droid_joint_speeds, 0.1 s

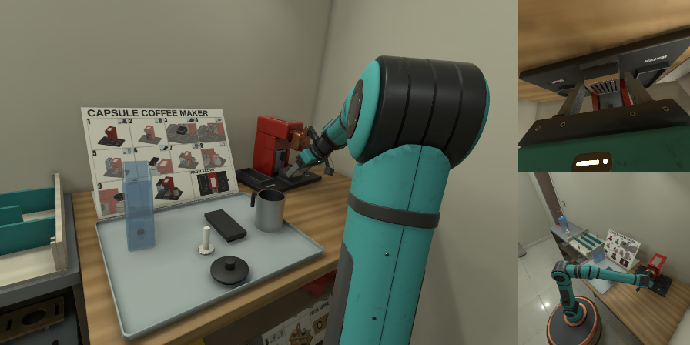R joints 53 7 101 37 53 -70, 590 -529 923, 61 -1 -79, 2 100 1, 70. Camera 28 239 1250, 66 -67 -34, -68 -73 9

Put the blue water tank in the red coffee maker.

[0.07, -0.09, -0.02, -0.03, 0.13, 0.02, 0.36]
